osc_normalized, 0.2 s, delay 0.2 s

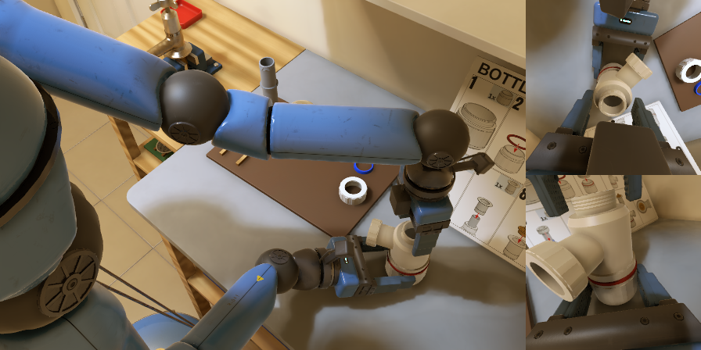R 528 -212 30, 87 -43 -24, -44 -90 0, 67. L 541 -218 133, 0 0 -100, 46 89 0, 62. Camera 135 -481 884, 30 54 -79, 81 -58 -9

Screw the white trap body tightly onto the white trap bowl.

[0.000, 0.000, 0.000, 0.000, 0.000, 0.000, -0.23, 0.003, -0.001, 0.007, 0.003, -0.001, 0.597, -0.79]
